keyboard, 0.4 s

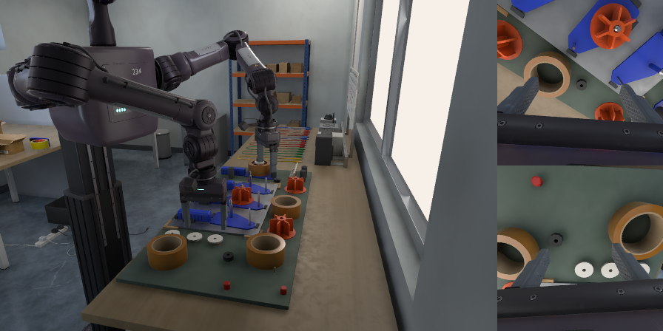R -116 419 761, 0 100 1, -99 0 11, 84. L 59 370 1101, 0 100 0, -33 0 94, 110. Base. Camera 551, 0 32 95, 100 1 0

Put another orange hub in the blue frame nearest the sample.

R> d2 r1 w5 L> d2 f1 w5 B 0 0 -0.1
